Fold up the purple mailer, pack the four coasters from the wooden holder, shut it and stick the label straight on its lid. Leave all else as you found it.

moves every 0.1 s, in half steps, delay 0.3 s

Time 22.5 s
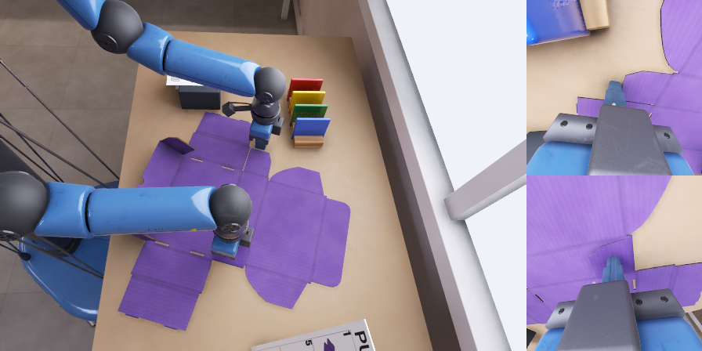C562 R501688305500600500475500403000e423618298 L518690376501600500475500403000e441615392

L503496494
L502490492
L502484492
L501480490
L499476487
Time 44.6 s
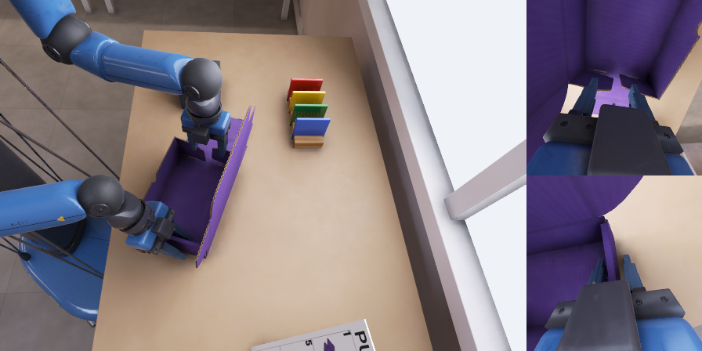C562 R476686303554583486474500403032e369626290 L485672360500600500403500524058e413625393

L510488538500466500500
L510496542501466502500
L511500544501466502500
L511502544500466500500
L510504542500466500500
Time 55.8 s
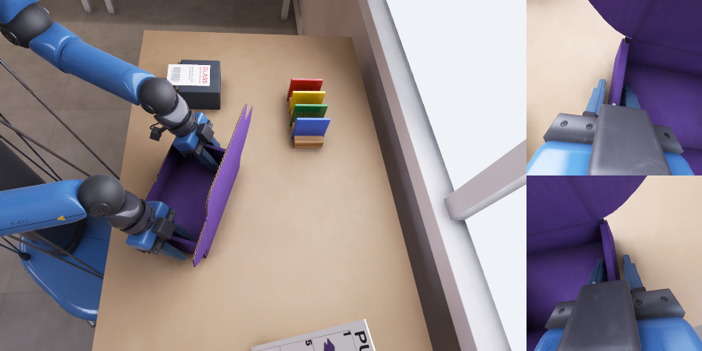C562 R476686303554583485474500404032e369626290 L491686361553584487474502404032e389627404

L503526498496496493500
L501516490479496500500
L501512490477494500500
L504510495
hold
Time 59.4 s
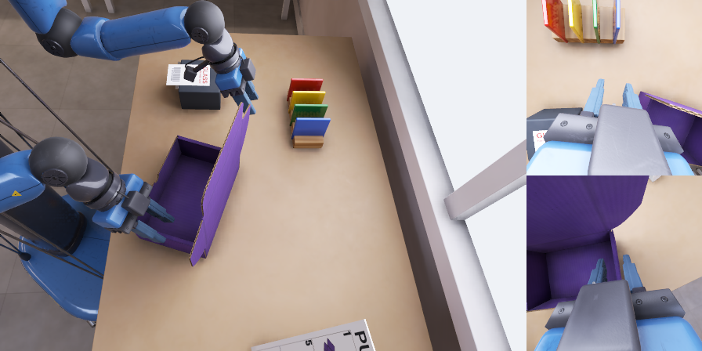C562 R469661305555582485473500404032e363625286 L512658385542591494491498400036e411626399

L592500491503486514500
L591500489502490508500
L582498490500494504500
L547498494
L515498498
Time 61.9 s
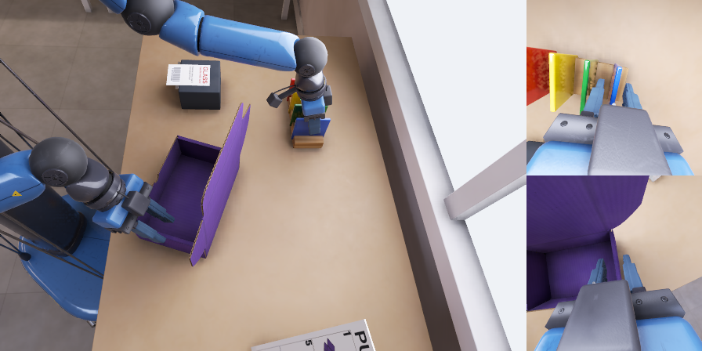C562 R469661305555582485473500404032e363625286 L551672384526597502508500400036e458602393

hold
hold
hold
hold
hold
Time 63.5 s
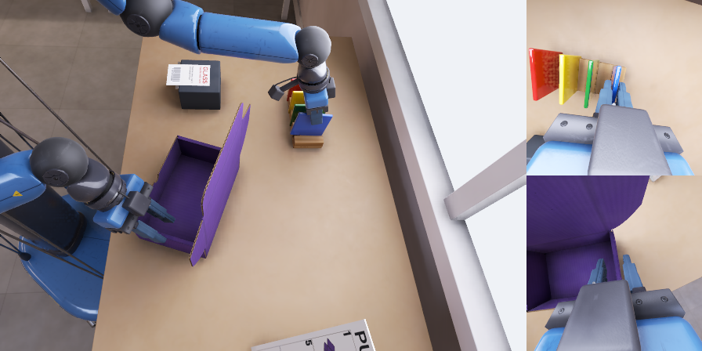C562 R469661305555582485473500404032e363625286 L551664384526597502508500400013e456604393

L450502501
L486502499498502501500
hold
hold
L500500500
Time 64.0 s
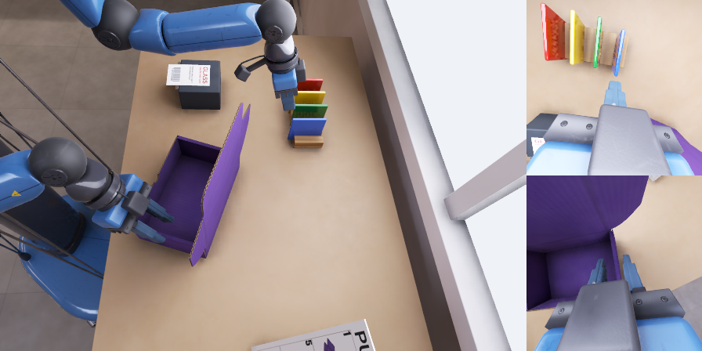C562 R469661305555582485473500404032e363625286 L532656384526597495505494400000e440616396

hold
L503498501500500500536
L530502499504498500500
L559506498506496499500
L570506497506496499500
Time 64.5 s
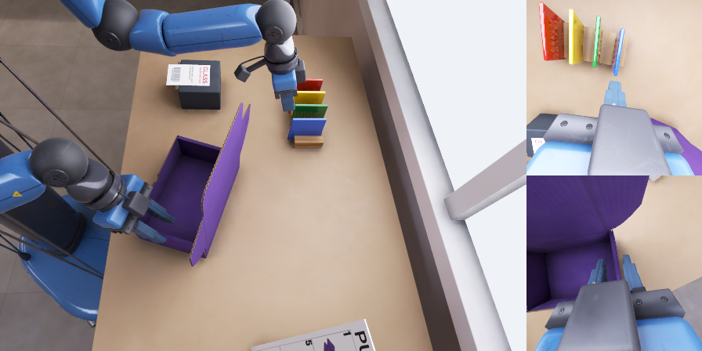C562 R469661305555582485473500404032e363625286 L532657384525597495505494400000e440616396

L562506499507496500500
L536502498504498500500
hold
hold
hold
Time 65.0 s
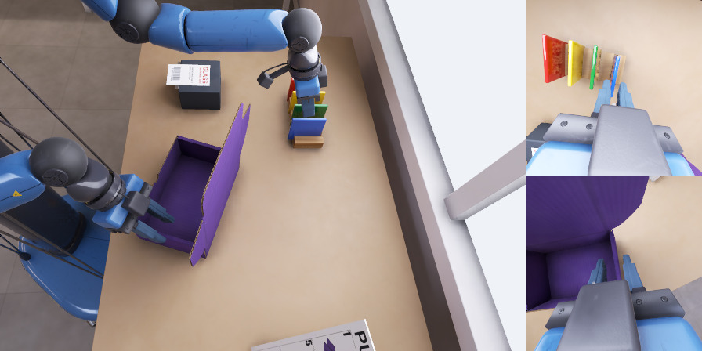C562 R469661305555582485473500404032e363625286 L546658384525597501507499400023e452607393

hold
hold
hold
L501500502
L501504502
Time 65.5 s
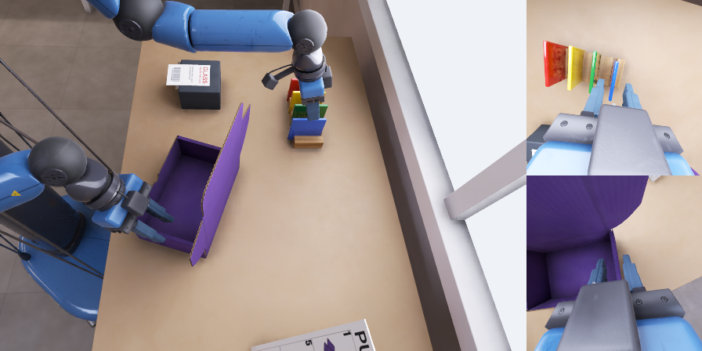C562 R469661305555582485473500404032e363625286 L547658383526597502508500400036e453606393

L505530501500498500500
L508558502
L508566502502498499500
L504556500
L502530499
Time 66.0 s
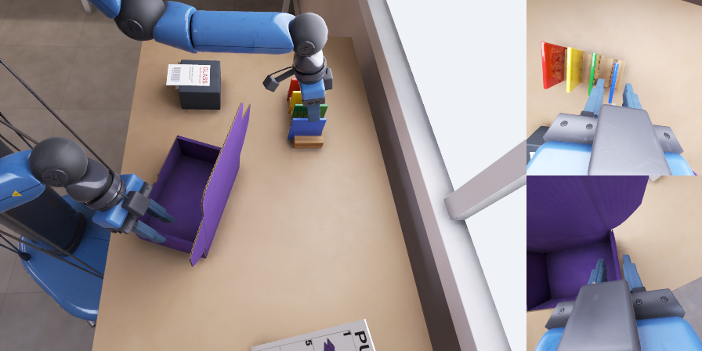C562 R469661305555582485473500404032e363625286 L548663384525597502508500400036e454605393

L500508500
hold
L497498499500500500464
hold
L500500500
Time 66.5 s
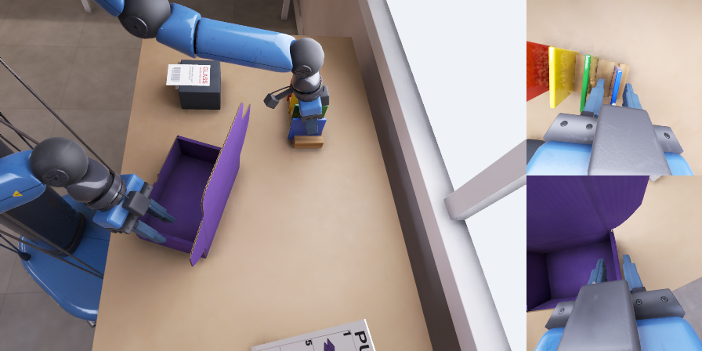C562 R469661305555582485473500404032e363625286 L549673384526597503509501400036e456604393

hold
hold
hold
hold
hold
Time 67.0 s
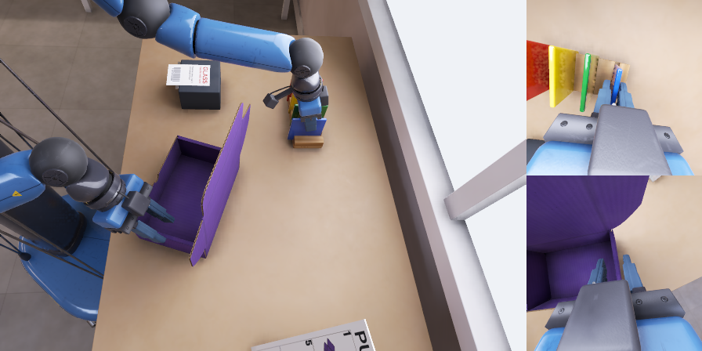C562 R469661305555582485473500404032e363625286 L549673384526597503509501400012e455605393

L500458500
L496420500
L468422500
L436448502498500501500
L413472501491504501500
L400492502485508502500
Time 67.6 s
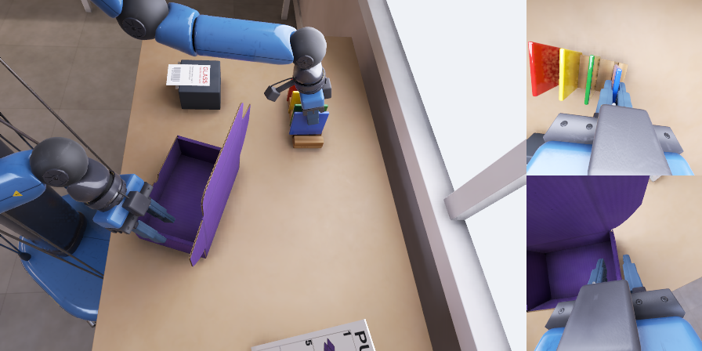C562 R469661305555582485473500404032e363625286 L548662384526596503509500400012e452608393

L395502505483510503500
L395502502483512503500
L395500498481512504500
L396498491481512504500
L397490476481512504500
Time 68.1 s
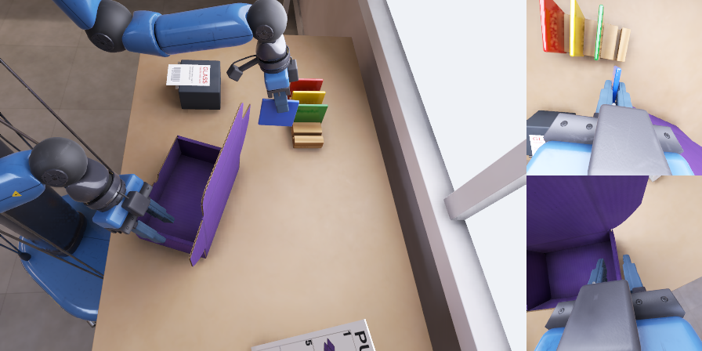C562 R469661305555582485473500404032e363625286 L523657384525596491503490401012e428621398

L400482463481512504500
L410478448480512502500
L422476432480512502500
L434478418481512504500
L446486406480512502500
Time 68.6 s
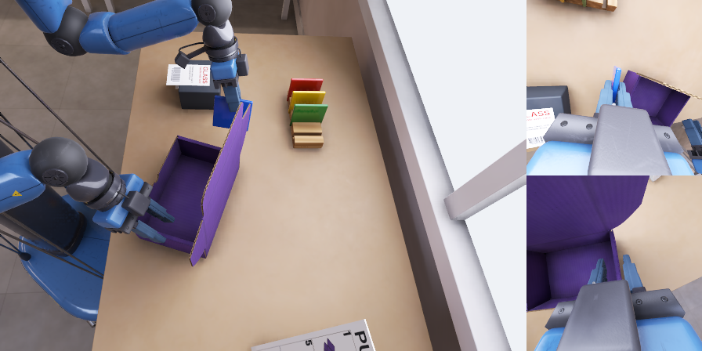C562 R469661305555582485473500404032e363625286 L496655378522593471492472404012e406627400

L463494399480512502500
L473500393480512502500
L480504392480512502500
L483506394483510503500
L484506399488506502500
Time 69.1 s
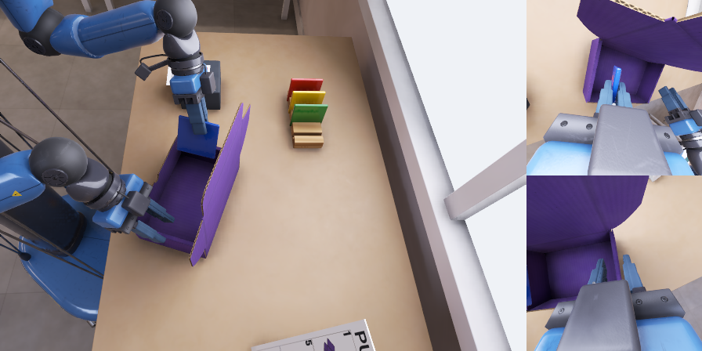C562 R469661305555582485473500404032e363625286 L482651353516587454483456412012e399627400

L485504409
L490500446
hold
L499498498
hold
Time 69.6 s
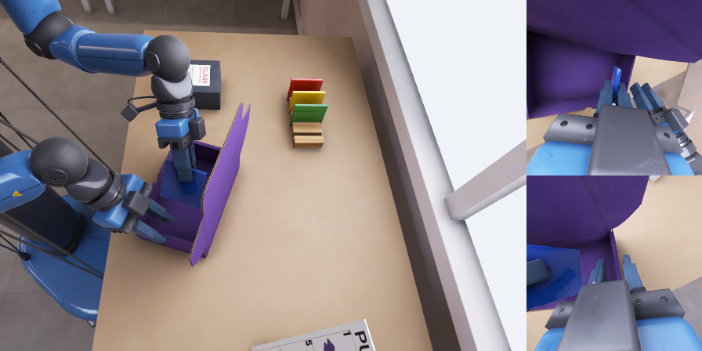C562 R469661305555582485473500404032e363625286 L478653327512582444478448418012e403627396

L500506500500502500507
L504536491
L506568483
L505582481
L506578483
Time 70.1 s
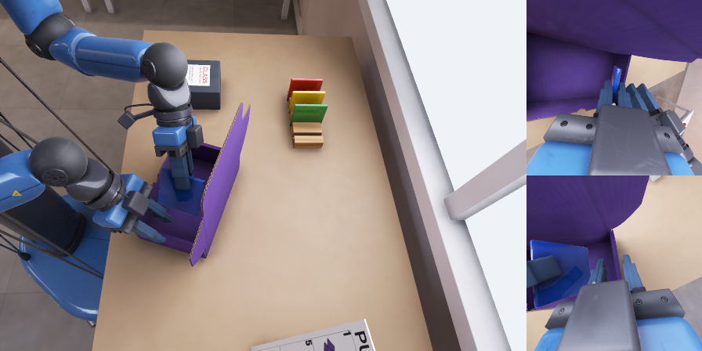C562 R469661305555582485473500404032e363625286 L478655326512582444478447418012e404627396

L504560486499500498507
L502542492499500498518
L500522496
L499506498
hold
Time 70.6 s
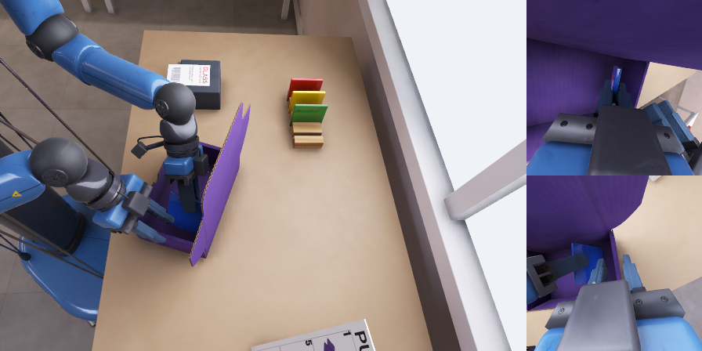C562 R469661305555582485473500404032e363625286 L479674321512582444477447418019e404627396

L499500503500500500540
L503506510500500500540
L505512518500500500530
L505514520
L505512520
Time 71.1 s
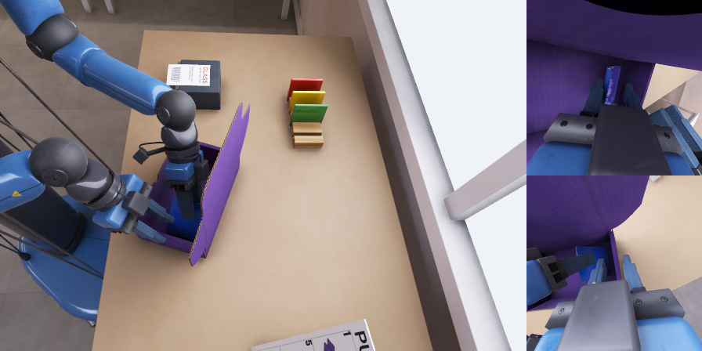C562 R469661305555582485473500404032e363625286 L480676321512582444477447418051e404627396

L506512522
L505512520
L502508512
hold
hold
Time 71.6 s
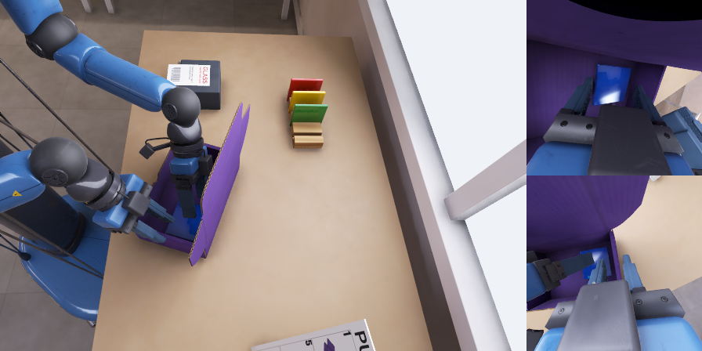C562 R469661305555582485473500404032e363625286 L481680327512582444477447418074e403627397

hold
L501456506500500500462
L505414518
L513414539507496500500
L521432561513492499500
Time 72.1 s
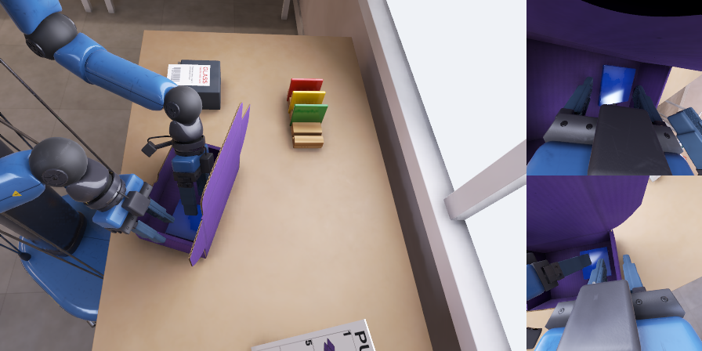C562 R469661305555582485473500404032e363625286 L481677328512582444477447418074e403627397

L530454580515490498500
L535476593516490500500
L536488599518490499500
L537492601518490499500
L535492602518488499500
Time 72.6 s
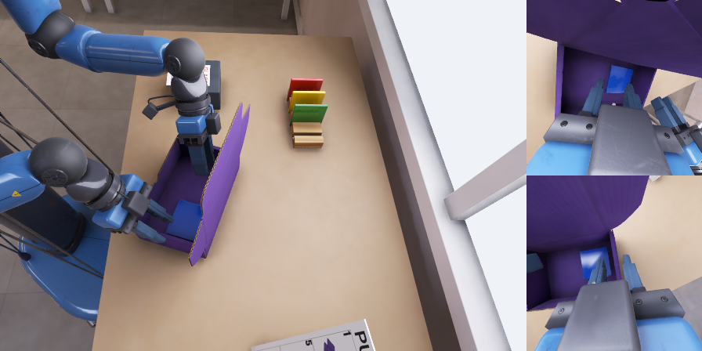C562 R469661305555582485473500404032e363625286 L486661344516586452482455413036e403627398

L535490602519488496500
L534490603519490496500
L533492601518490499500
L545492594518488499500
L561494583520488498500
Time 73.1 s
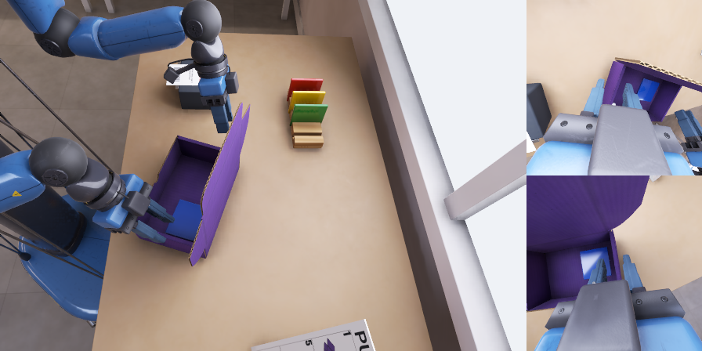C562 R469661305555582485473500404032e363625286 L496658371521592468490470405036e407626399

L578496556520490498500
L594500531518490499500
L602502513518488499500
L604502505517488497500
L603502503516492496500
